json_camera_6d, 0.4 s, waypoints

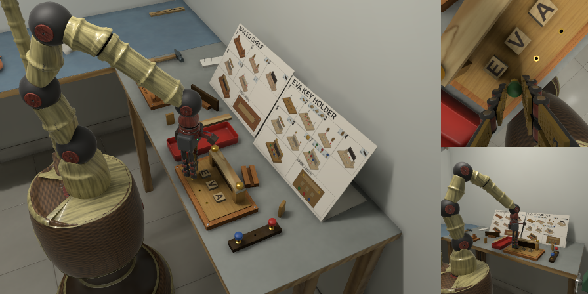R -95 75 1402, 0 73 68, -37 63 -68, 23. Base. Camera 1073, 0 -74 -68
{"arm": {"position": [-0.095, 0.075, 1.402], "rotation": [0.927, 0.256, -0.274, -0.375, 0.630, -0.680], "gripper": 0.023}, "base": [0.000, 0.000, 0.000]}

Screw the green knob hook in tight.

{"arm": {"position": [-0.095, 0.075, 1.401], "rotation": [0.246, 0.657, -0.713, -0.969, 0.167, -0.180], "gripper": 0.000}, "base": [0.000, 0.000, 0.000]}
